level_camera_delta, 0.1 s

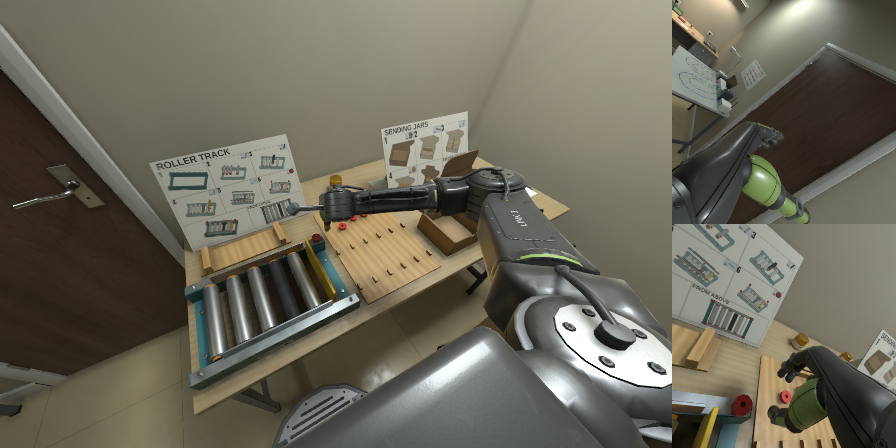R -30 508 489, -5 99 13, -12 -14 98, 42, tips 15 18 125, 24 75 126, 6 76 125, -10 40 66, -21 39 59. L -464 6 96, -30 -3 95, 95 2 30, 96, tips 15 12 123, 21 -106 124, 4 -106 125, -13 -107 122, -28 -104 102. Base. Head -26 47. Camera 627, 0 73 68, 100 0 0

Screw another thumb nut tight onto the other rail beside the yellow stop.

R535512531510509505501t500500500i500500500m500500500r500500500l501500500 L501500500t500500500i500500500m500500500r500500500l500500500 B500500500
